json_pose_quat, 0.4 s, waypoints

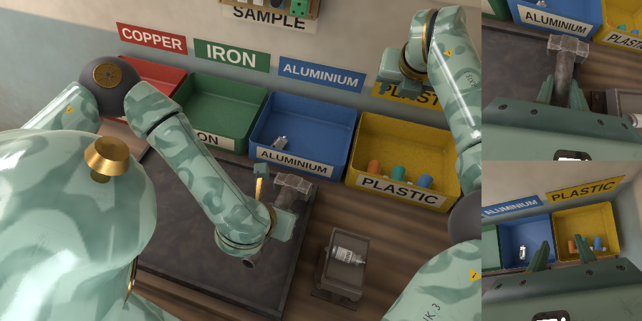R 736 -218 256, 51 7 -86, 15 -99 1, 49. L 476 -83 77, 68 -7 -73, -1 -100 9, 30. Base. Camera 86 -189 711, 58 29 -76, 45 -89 0
{"right": {"position": [0.736, -0.218, 0.256], "rotation": [0.017, -0.961, -0.076, -0.266], "gripper": 0.049}, "left": {"position": [0.476, -0.083, 0.077], "rotation": [0.043, 0.929, 0.010, 0.367], "gripper": 0.030}, "base": [0.000, 0.000, 0.000]}

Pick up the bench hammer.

{"right": {"position": [0.735, -0.218, 0.255]}, "left": {"position": [0.472, -0.086, 0.104], "rotation": [0.157, 0.930, -0.074, 0.323], "gripper": 0.000}}
